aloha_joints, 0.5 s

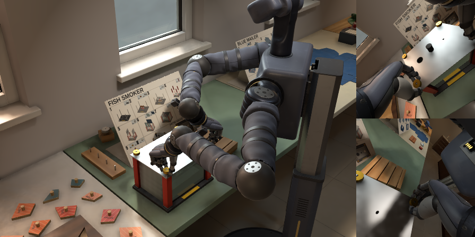R joints 81 -19 -94 86 110 -113 -128, 265 110 187, 0 0 -100, -51 -86 0, 21, tips 15 28 125, 24 64 126, 6 65 126, -10 40 66, -21 39 60. L joints 100 103 -114 140 71 -46 11, 351 311 186, 0 0 -100, -86 51 0, 20, tips 15 -28 125, 24 -63 126, 6 -64 126, -10 -40 66, -21 -39 59. Torso joints 763. Base. Camera -74 1307 1062, 30 -79 -53, -94 -35 -1
[1.748, 1.797, -1.993, 2.442, 1.239, -0.807, 0.187, 0.21, 0.015, -0.028, 0.125, 0.024, -0.063, 0.126, 0.006, -0.064, 0.126, -0.010, -0.040, 0.066, -0.021, -0.039, 0.059, 1.421, -0.339, -1.649, 1.497, 1.929, -1.964, -2.237, 0.22, 0.015, 0.028, 0.125, 0.024, 0.064, 0.126, 0.006, 0.065, 0.126, -0.010, 0.040, 0.066, -0.021, 0.039, 0.060, 0.763, 0.000, 0.000, 0.000]

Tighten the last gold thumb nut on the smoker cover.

[1.726, 1.689, -1.941, 2.226, 1.857, -0.904, -0.764, 0.03, 0.016, -0.044, 0.120, 0.022, -0.053, 0.123, 0.006, -0.056, 0.123, -0.010, -0.040, 0.063, -0.021, -0.039, 0.057, 1.379, -0.192, -1.590, 1.538, 2.014, -1.741, -1.778, 0.03, 0.017, 0.043, 0.120, 0.022, 0.056, 0.123, 0.006, 0.057, 0.123, -0.010, 0.040, 0.063, -0.020, 0.040, 0.058, 0.763, 0.000, 0.000, 0.000]
